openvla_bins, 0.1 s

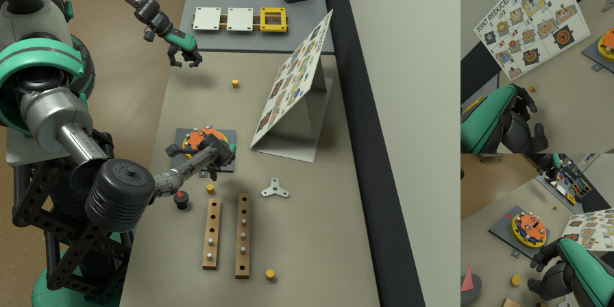R -42 48 1310, 0 68 74, 6 -73 68, 17, tips 15 31 125, 24 63 126, 6 63 126, -10 40 66, -21 39 60. L -144 -280 1600, 1 70 72, -100 -3 3, 11, tips 17 -28 106, 17 -66 108, 6 -44 74, -10 -40 66, -21 -39 59. Base. Camera 1051, 0 -70 -72

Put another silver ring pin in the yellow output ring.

138 141 118 128 128 128 46 128 128 128 128 128 128 128 128 128 128 128 128 128 128 128 128 128 128 128 128 128 29 128 128 128 128 128 128 128 128 128 128 128 128 128 128 128 128 128 128
